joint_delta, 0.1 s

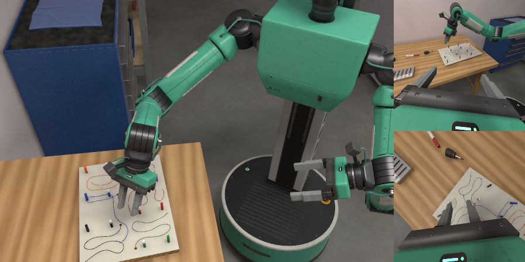R joints 58 28 -37 84 -141 96 30, 764 -266 958, 44 -2 -90, -3 -100 0, 35. L joints 31 16 -2 120 78 -92 142, 547 117 1063, 26 -89 -38, -96 -20 -19, 110. Torso joints 601. Camera 1205 182 1823, -63 -34 -69, -48 88 0

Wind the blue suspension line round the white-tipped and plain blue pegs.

R511513482508519502514500 L499500500499499501498500 T501
